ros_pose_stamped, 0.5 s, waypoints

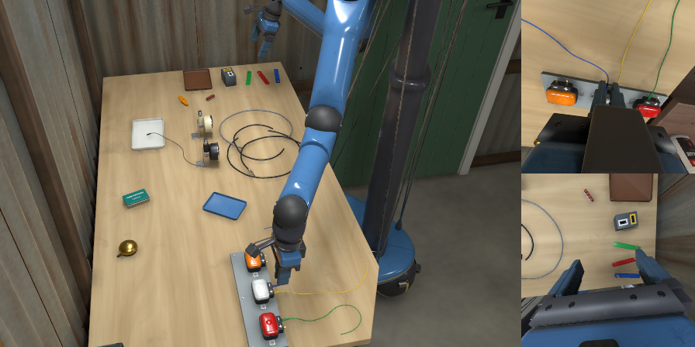R 435 -184 194, 34 3 -94, 54 -82 17, 94. L 113 733 58, 4 4 -100, -49 87 2, 11. Base. Camera -36 1512 1081, 20 -73 -65, -96 -27 1
right_pose: {position: {x: 0.4347, y: -0.1844, z: 0.1945}, orientation: {x: 0.940, y: 0.295, z: 0.168, w: 0.039}}
right_gripper: {position: 0.0940}
left_pose: {position: {x: 0.1128, y: 0.7327, z: 0.0578}, orientation: {x: -0.252, y: 0.967, z: 0.016, w: 0.026}}
left_gripper: {position: 0.0114}
base: {forward: 0.0000, left: 0.0000, turn_left: 0.000}

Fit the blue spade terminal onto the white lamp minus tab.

right_pose: {position: {x: 0.4346, y: -0.1849, z: 0.1945}, orientation: {x: 0.940, y: 0.295, z: 0.169, w: 0.038}}
left_pose: {position: {x: 0.0919, y: 0.7257, z: 0.1115}, orientation: {x: -0.250, y: 0.960, z: 0.121, w: 0.043}}
left_gripper: {position: 0.0515}
base: {forward: 0.0001, left: 0.0001, turn_left: 0.000}
